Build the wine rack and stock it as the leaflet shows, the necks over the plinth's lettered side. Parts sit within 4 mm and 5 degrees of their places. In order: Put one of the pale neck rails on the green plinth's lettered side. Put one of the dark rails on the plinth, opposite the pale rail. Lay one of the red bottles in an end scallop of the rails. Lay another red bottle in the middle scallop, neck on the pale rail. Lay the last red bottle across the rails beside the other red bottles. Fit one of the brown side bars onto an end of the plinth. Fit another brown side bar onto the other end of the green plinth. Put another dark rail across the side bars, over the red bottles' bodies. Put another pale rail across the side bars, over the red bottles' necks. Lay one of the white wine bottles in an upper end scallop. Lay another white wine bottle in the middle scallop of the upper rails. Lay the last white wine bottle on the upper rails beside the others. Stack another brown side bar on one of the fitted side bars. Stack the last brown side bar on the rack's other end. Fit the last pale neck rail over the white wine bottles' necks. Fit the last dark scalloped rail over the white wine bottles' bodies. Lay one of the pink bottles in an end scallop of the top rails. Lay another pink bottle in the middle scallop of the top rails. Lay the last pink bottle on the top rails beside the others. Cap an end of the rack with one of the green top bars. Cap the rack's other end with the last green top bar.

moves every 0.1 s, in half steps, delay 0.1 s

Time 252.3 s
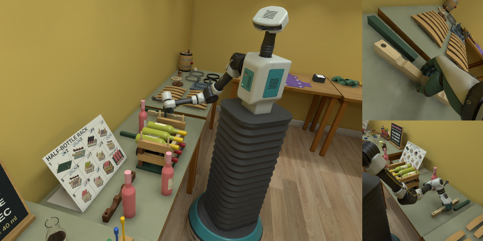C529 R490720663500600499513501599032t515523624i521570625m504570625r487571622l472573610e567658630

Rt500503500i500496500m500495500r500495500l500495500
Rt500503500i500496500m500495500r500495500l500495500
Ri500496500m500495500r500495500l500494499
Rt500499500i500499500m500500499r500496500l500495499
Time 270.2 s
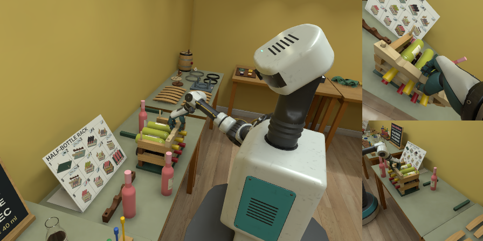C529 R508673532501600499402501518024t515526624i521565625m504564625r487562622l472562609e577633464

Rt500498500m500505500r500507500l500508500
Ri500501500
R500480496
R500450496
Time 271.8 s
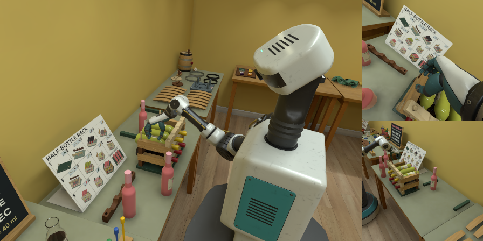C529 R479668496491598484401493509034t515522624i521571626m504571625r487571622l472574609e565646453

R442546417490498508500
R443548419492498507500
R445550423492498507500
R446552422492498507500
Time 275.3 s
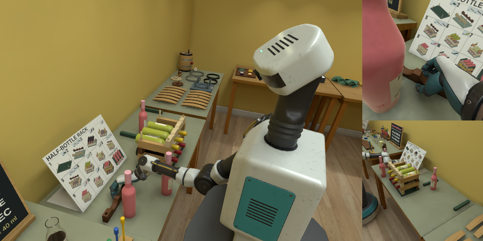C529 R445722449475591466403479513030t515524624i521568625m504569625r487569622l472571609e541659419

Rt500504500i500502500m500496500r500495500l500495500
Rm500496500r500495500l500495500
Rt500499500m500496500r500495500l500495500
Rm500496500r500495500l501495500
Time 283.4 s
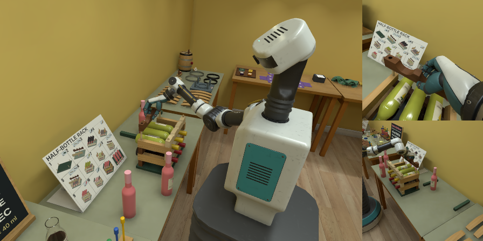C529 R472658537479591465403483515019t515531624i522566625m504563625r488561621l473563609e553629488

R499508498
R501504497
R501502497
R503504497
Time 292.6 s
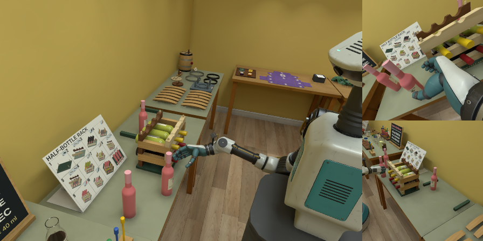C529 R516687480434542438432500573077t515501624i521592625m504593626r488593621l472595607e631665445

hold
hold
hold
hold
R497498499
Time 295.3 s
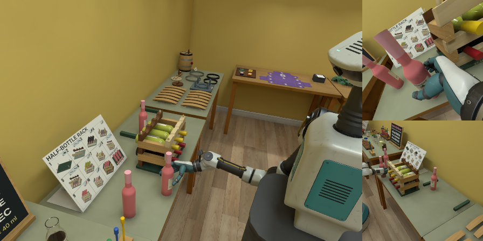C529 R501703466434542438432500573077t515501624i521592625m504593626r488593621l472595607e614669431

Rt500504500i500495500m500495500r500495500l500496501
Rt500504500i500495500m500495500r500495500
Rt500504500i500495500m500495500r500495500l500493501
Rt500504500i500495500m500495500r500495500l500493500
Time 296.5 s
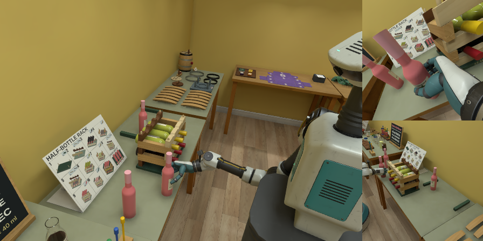C529 R501703466434542438432500573051t516513624i521579625m504580625r488578621l473578609e614669431

hold
R500496500
R500492500
R499484498
R499474498
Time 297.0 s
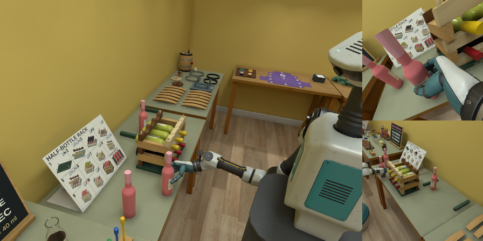C529 R501703466434543438432500573051t516514624i520579625m503580626r487578621l472575609e614669431

R499460498501500502500
R499452498
R501452497
R501458497
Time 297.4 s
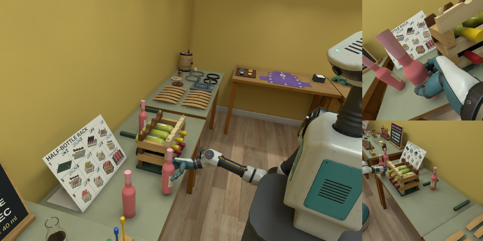C529 R501697466434543439432500573051t515514624i520579625m503580626r487578621l472575609e615669430

R501470497
hold
hold
hold
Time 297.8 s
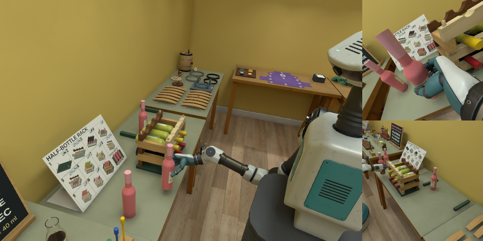C529 R501692466433542439432500573051t515514624i520579625m503580626r487578621l472575609e615669430

hold
hold
R501492497
R500492496
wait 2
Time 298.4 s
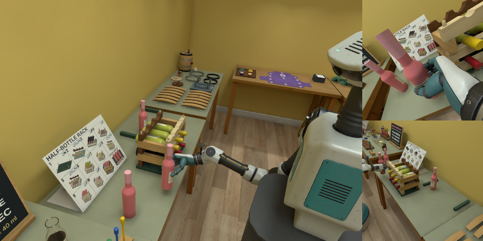C529 R501691466433542438432500573051t515514624i520579625m503580626r487578621l472575609e615669430

hold
R520472512513490499500
R535452525523480500500
R543438535530476499500
R541440534529476497500
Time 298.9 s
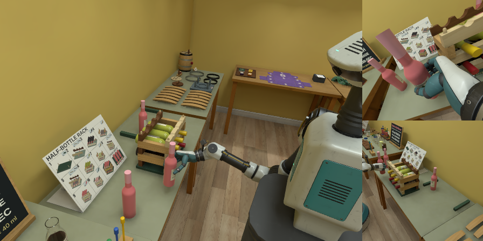C529 R503689467436546438429496570051t515514624i520579625m503580626r487578621l472575609e619668435

R538438537529476497500
R536440538529476497500
R532438539529476497500
R529436542529476497500
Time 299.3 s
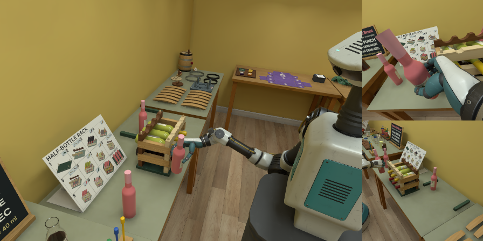C529 R513677477450562440416483552051t515514624i520579625m503580626r487578621l472575609e625663449

R529436547531478497500
R529436549531478497500
R529436549530478495500
R529436549530478495500
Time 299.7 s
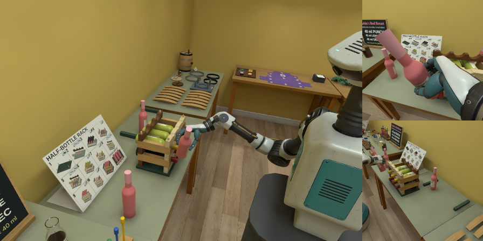C529 R519665487461576448409475533051t515514624i520579625m503580626r487578621l472575609e627653463

R529436549529478497500
R531434548530478499500
R532434550530480499500
R534434549532480499500
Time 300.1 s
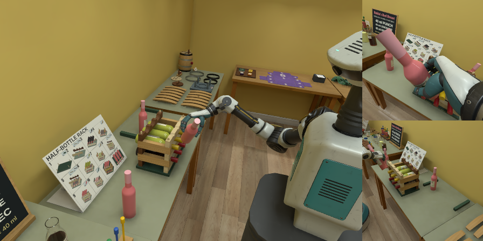C529 R526653499470587460405472512051t515513624i520579625m503580626r487578621l472575609e627643474

R532438545530480499500
R530444538525482499500
R519464523515490499500
hold
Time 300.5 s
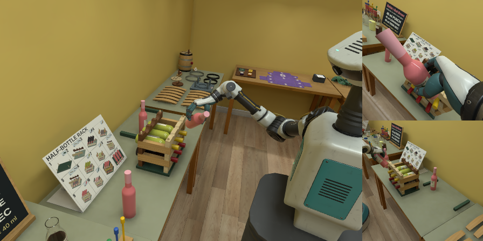C529 R532642509475594475404473492051t516513625i520579625m503580626r487578621l472575609e627633482

hold
R500492496
Rt500535491m502489497 B500499501
B502494509
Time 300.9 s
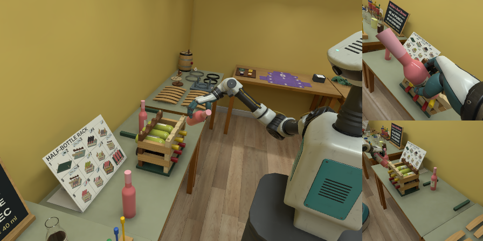C529 R533641511476594477404473490051t516513625i520579625m503580626r487578621l472575609e627632482

B505485523
B508474539
B512464553
R500498506500500500500 B515457564
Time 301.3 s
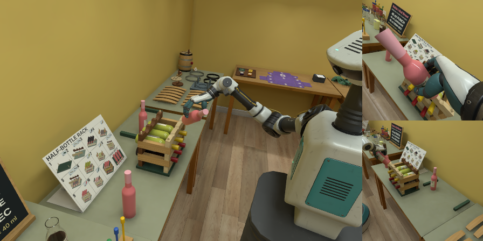C529 R526640511477594476405473484051t515513625i520579625m504580626r487578621l472575609e621632489

B516454569
B516454570
B516456567
R498490490 B514462559
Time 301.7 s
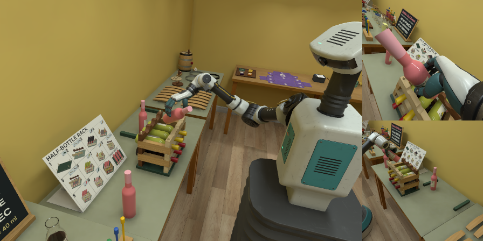C529 R502641514483594471410473466051t515513625i521579625m504580626r487578621l472575609e600632510

B511469548
B507479533
B504489517
hold
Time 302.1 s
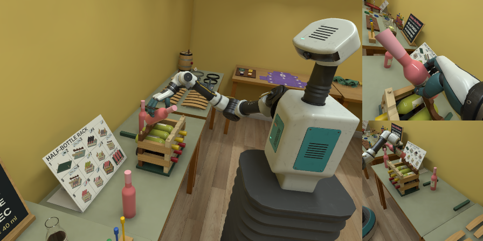C529 R483641511487594469416473453051t515513625i521579625m504580626r487578621l472575609e581632522

hold
hold
hold
hold
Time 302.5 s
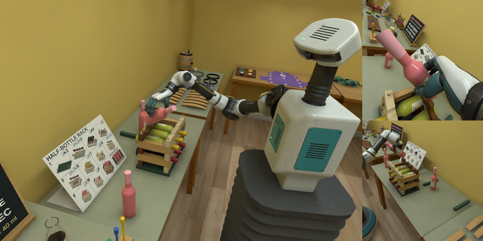C529 R483640509487594469416473452051t515513625i521579625m504580626r487578621l472575609e581632522

R503504531510490505500
R510510554523482510500
R513512568528478513500
R513512568527476515500
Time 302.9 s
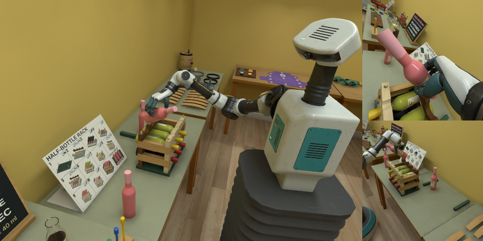C529 R483643517486596475421474445051t515513625i521579625m504580626r487578621l472575609e580631523

R513512568527476515500
R515514567527476513500
R514514565527478513500
R515514567527476513500
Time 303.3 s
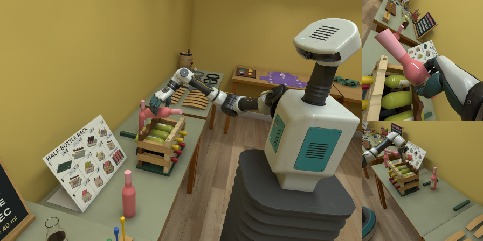C529 R485647532479597491434479428051t515513625i521579625m504580626r487578621l472575609e579627525

R517514566527476515500
R518514564527476515500
R519516559525476514500
R516518552525474514500
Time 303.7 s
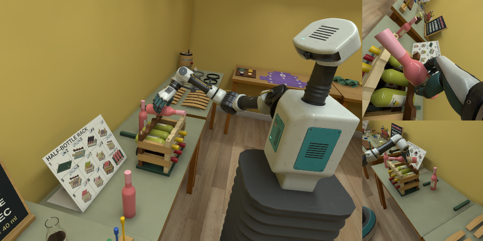C529 R487652546470595503448486416051t515513625i521579625m504580626r488578621l472575609e578624526

R512522538525474514500
R511522524522474513500
R509512512514482508500
hold
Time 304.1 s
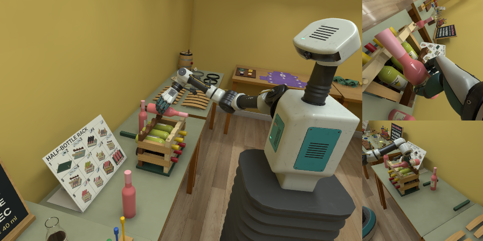C529 R489658557458590513468498405051t516513625i521579625m504580626r488578621l472575609e576623526

R505492496
hold
hold
hold
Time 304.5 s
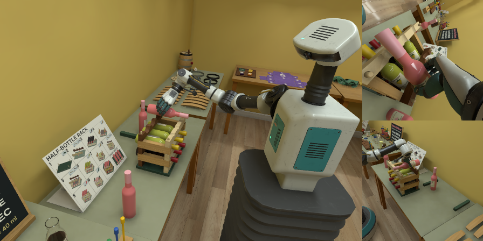C529 R490659558456589513471500404051t516513625i521579625m504580626r488578621l472575609e576623525

hold
hold
R504490494
hold
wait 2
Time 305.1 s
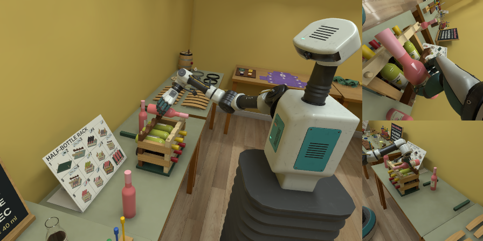C529 R490659558456589514470500404051t516513625i521579625m504580626r488578621l472575609e576623526

R504500494
R506510493
R506518493
R504518494
R502514495501500502500
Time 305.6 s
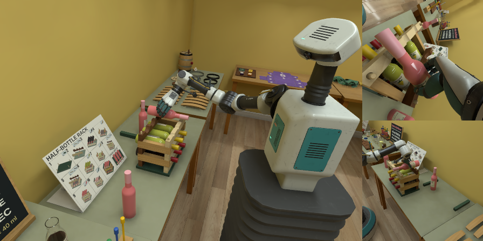C529 R490662558456589514470500404051t516513625i521579625m504580626r488578621l472575609e577624525

R502510495
R505506496
R505502496
R505498496
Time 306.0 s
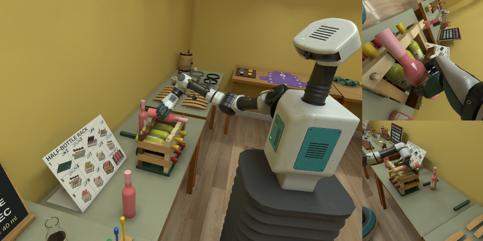C529 R490667557456589514471500404051t516513625i521579625m504580626r488578621l472575609e577626524

hold
hold
R503492497
hold
hold
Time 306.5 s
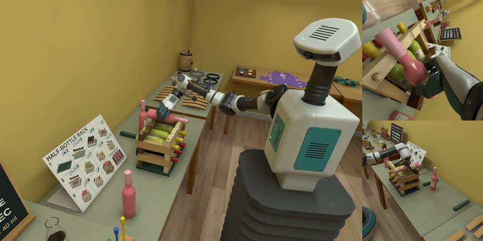C529 R490667557456589514471500404051t516513625i521579625m504580626r488578621l472575609e576626524

R503496497t500527494i500486498m499491498r500497500
Rt500509499i500495499m500497499r500499500
Rt500499500i500501500m500501500r500501500l500501500
Rt500497500i500503500m501503500r500503500l500504500
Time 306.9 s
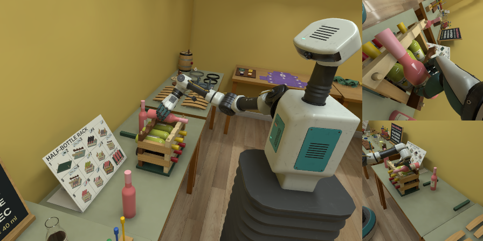C529 R490668557456589514471500404052t516512624i521579625m504580626r488578621l472575609e576626524

Rt500496500i500505500m500505500r500505500l500506500
Rt500491500i500511500m500510500r500509500l501511500
Rt499493500i500507500m500505500
Rt499497500i500502500l501505500
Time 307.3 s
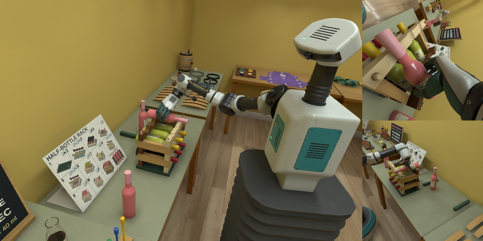C529 R490667557456589514471500404063t516508625i521585625m504586626r488584621l473582609e576626524

R503492497t499501500
R503470497t500502500l499503500
R503446497500502500500
R503436497497504499500
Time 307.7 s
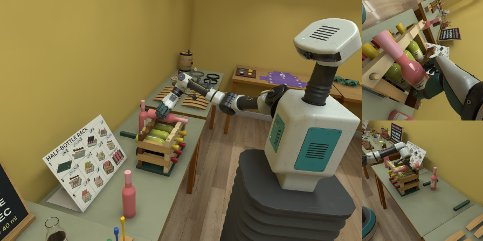C529 R490664558456589514470500405068t515505625i521588625m504588626r487588621l473589609e576625525

R502442493492508497500t500496500i500505500m500505500r500505500l500505498
R496454484487514494500
R490466474481520490500
R482476460477524490500
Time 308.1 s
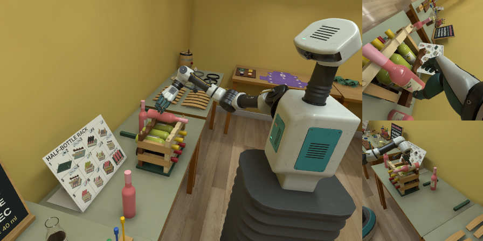C529 R489654556460591511463495407075t515502625i521592626m504592626r487592621l473592608e577622526

R475484447474524489500
R472492438474522489500
R470498434475522490500
R469504430475522490500
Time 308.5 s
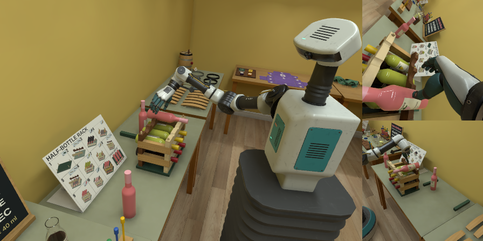C529 R484651544469595500447482417076t515501625i521592625m504593626r487593621l473593608e575624524

R470510428472520489500
R469514426472520489500
R469514426473520491500
R471516423474520493500
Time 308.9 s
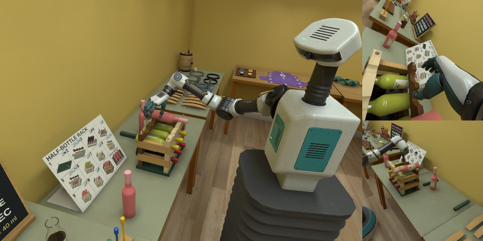C529 R477655529476596485433472431076t515501625i521592625m504593626r487593621l473593608e572630520

R473518425473522491500
R475518424473522491500
R475518424474520493500
R476518428476520492500
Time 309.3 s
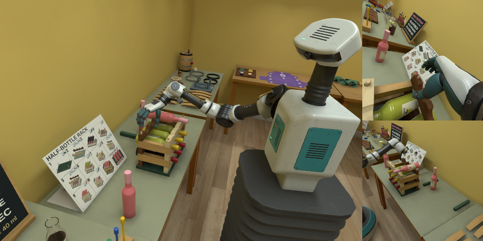C529 R471659512478593469421465449076t515501625i521592625m504593626r487593621l473593608e572638513

R481514439478518493500
R491506461
hold
R501496497500500500500
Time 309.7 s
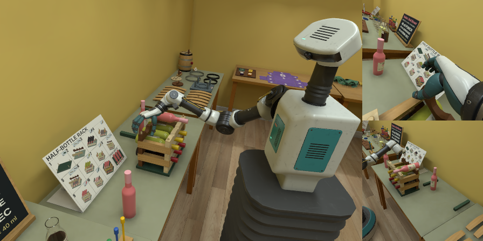C529 R468662502479589460415463462076t515501625i521592625m504593626r487593621l473593608e572644507

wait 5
R501496497
hold
hold
hold
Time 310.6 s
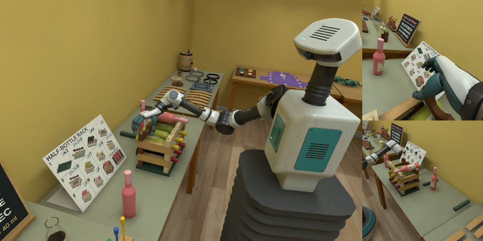C529 R467662502479589460415463462076t515501625i521592625m504593626r487593621l473593608e571644507

B498504500
B492512500
B484523500
B479529501
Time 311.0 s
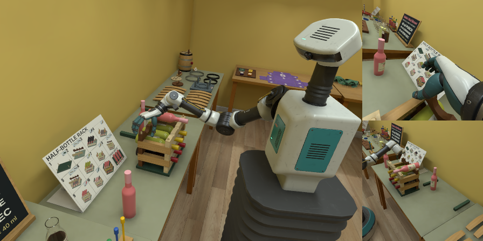C529 R468663499479589460415463462076t515501625i521592625m504593626r487593621l473593608e572644505

B480527501
B487518500
hold
hold
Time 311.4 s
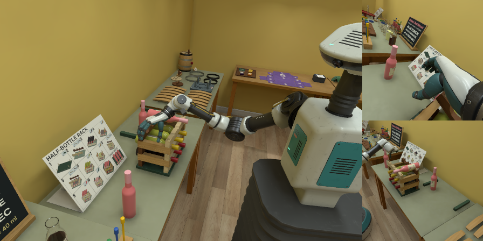C529 R477660485478589461416463461076t515501625i521592625m504593626r487593621l473593608e579644493

hold
hold
hold
hold
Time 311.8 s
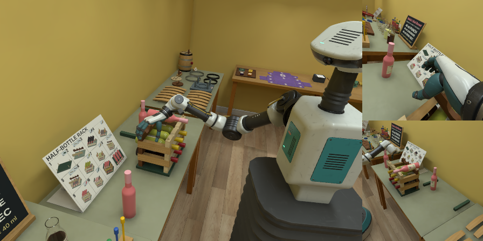C529 R474663490479589460415463462076t515501625i521592625m504593626r487593621l473593608e579644494

hold
hold
hold
hold
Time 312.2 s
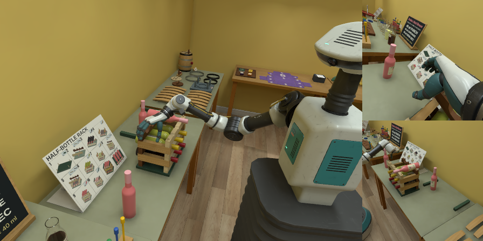C529 R475662488479589460415463462076t515501625i521592625m504593626r487593621l473593608e579644493

R497510469488508496500
R493520438476518494500
R494528423472522494500
R493526426470520494500
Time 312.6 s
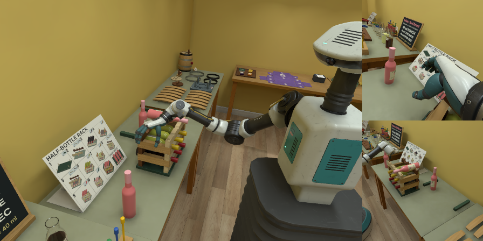C529 R474665480478585452412462473076t515501625i521592625m504593626r487593621l473593608e580648490

R494528429469520493500
R496526433469522493500
R496528435469522493500
R498530439470520494500
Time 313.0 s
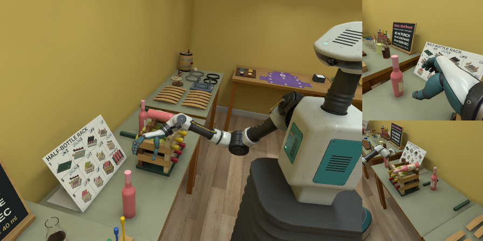C529 R472671465474574438407463496076t515501625i521592625m504593626r487593621l473593608e584656480

R499530447472518494500
R499532453469518493500
R498536467469518491500
R498540477469518491500
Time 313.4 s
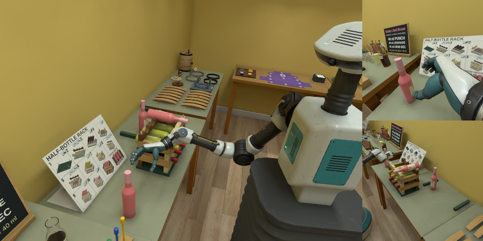C529 R472678454468560427406470516076t515501625i521592625m504593626r487593621l473593608e588662470

R499540485469516491500
R497538493469514491500
R497536497466512490500
R496532501466510490500
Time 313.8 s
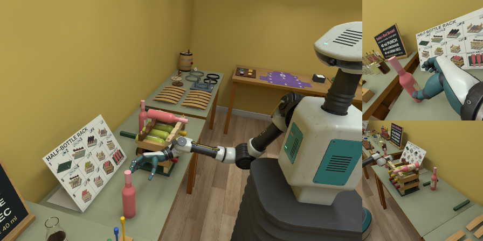C529 R470686452463544418407483533076t515501625i521592625m504593626r487593621l473593608e589664466

R494524502466508490500
R494516500469506491500
R497506499482502492500
R501500497494500496500
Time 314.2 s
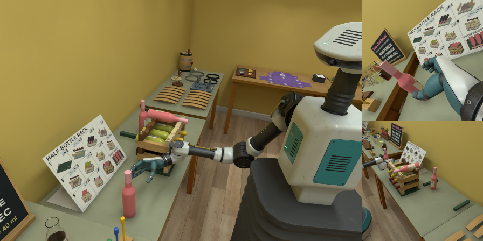C529 R469691452461526412408499540076t515501625i521592625m504593626r487593621l473593608e587663467

hold
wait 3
R502498499
hold
hold
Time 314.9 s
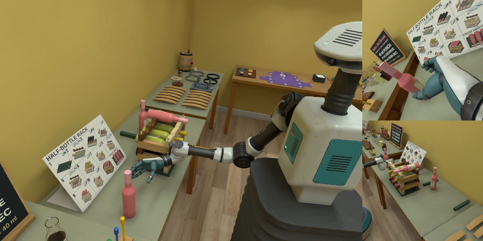C529 R469691452462526411408500539076t515501625i521592625m504593626r487593621l473593608e587663467

hold
R490512468
R478528438501500502500
R473534425
